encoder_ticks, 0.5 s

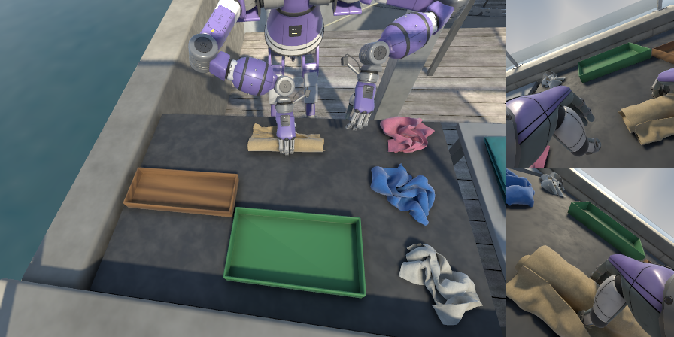R joints 112 27 -110 109 36 -70 100, 514 -23 817, 0 4 -100, 100 0 0, 47, tips 15 17 124, 21 80 125, 4 79 125, -13 77 122. L joints 117 69 -104 130 42 -56 86, 481 181 907, 5 -24 -97, -100 -6 -4, 32, tips 14 -23 124, 21 -71 126, 4 -71 125, -13 -71 122. Torso joints 399. Base. Camera 1129 -38 1647, -52 -12 -85, -7 99 -11
3321,2356,792,3287,2458,1253,3188,47,15,17,124,21,80,125,4,79,125,-13,77,122,3379,2828,869,3532,2526,1415,3027,32,14,-23,124,21,-71,126,4,-71,125,-13,-71,122,399,0,0,2048

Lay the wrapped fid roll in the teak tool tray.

3331,2361,800,3299,2471,1244,3182,33,15,24,123,21,75,125,4,77,125,-13,75,121,3373,2845,869,3554,2514,1411,3032,33,15,-24,125,21,-71,126,4,-71,125,-13,-71,122,399,0,0,2048
